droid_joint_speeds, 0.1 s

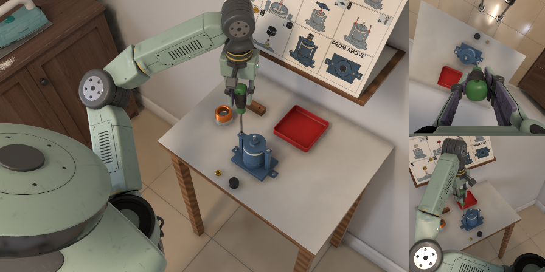R joints -59 113 62 95 62 113 107, 661 46 279, -1 0 -100, -43 90 0, 31. Torso joints 596. Base. Camera 140 -396 1064, 38 45 -81, 66 -74 -10

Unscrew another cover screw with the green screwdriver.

[-0.03, 0.00, 0.03, 0.03, 0.00, -0.05, -0.16, 0.99, 0.000, 0.000, 0.000, 0.00]
